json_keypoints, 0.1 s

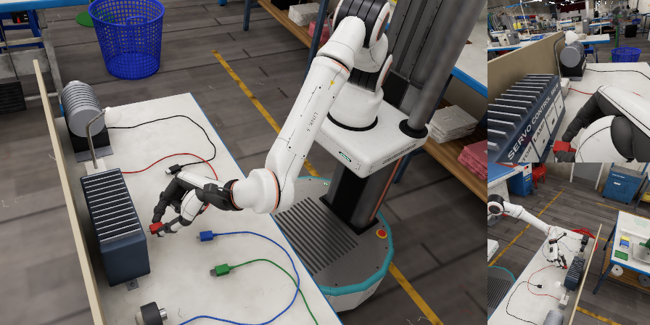R 780 70 60, 65 -13 -75, -20 -98 0, 5, tips 22 46 176, 23 83 178, 9 64 89, -14 61 79, -31 59 72. Base. Camera 1025 613 817, -48 -55 -69, -80 59 9
{"arm": {"points": [702.1, 86.3, 149.4, 782.5, 82.9, 59.5, 777.6, 57.9, 59.6], "thumb": [22.3, 46.5, 176.5], "index": [22.7, 82.8, 177.9], "middle": [9.4, 63.7, 88.7], "ring": [-14.1, 61.1, 79.1], "little": [-31.2, 59.3, 72.0]}, "base": [0.0, 0.0, 0.000]}

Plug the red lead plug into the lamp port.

{"arm": {"points": [703.6, 85.6, 149.9, 783.4, 79.1, 60.0, 779.4, 59.5, 60.1], "thumb": [23.1, 56.2, 174.0], "index": [24.1, 73.4, 174.9], "middle": [9.4, 63.7, 88.5], "ring": [-14.3, 61.6, 78.8], "little": [-30.4, 58.8, 72.9]}, "base": [0.1, -0.1, 0.000]}
